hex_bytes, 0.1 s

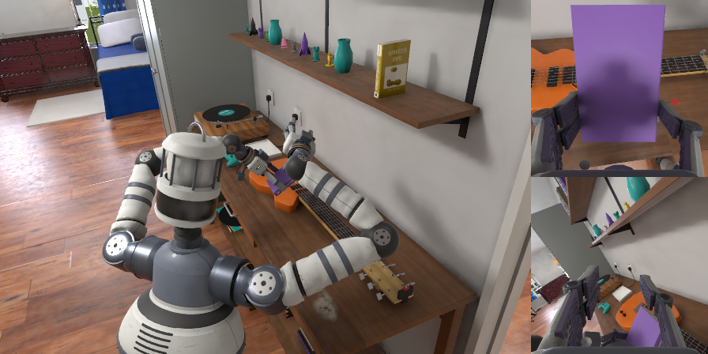R 75 479 1110, 10 -3 99, 87 49 -8, 55. L -1 700 1183, 65 75 16, 26 -2 -96, 95. Camera 929, -4 50 87, 100 7 0

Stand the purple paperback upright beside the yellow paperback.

74F8018208B97BE83E89C8D77CF7367F48DC81B497
